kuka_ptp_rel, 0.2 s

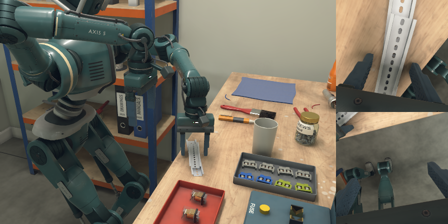R joints -25 135 34 110 129 -78 39, 401 -264 186, 0 0 -100, 0 -100 0, 110. L joints 97 -20 -112 39 -66 75 -15, 522 -151 22, 4 -10 -99, -94 -33 0, 60. Torso joints 349. Camera 760 -1007 576, -32 84 -43, 93 36 0

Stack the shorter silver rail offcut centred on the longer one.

L: PTP_REL {A1 0.42, A2 0.07, A3 0.22, A4 0.11, A5 0.14, A6 0.32, A7 0.04}
